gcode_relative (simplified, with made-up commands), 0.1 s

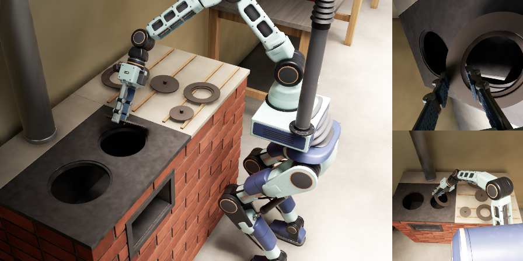R 485 434 912, -3 66 -75, 5 -75 -66, 34. Base. Camera -368 1513 1923, 36 -70 -62, -88 -47 1

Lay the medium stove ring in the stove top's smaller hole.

G91 G1 X-0.1 Y6.8 Z-8.2 A-3.9 B-0.1 C0.0 S0.0
